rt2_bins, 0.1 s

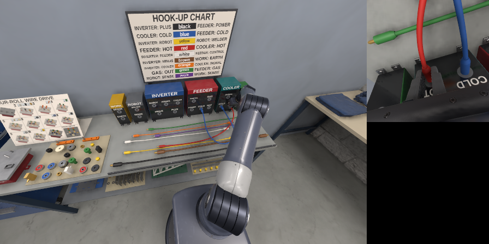R 702 -343 74, 41 2 -91, -4 100 1, 16. Base. Head -8 48. Camera 19 141 718, 66 -9 -74, -14 -99 0

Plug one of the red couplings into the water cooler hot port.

0 131 127 128 128 128 128 255 128 128 128 128 128
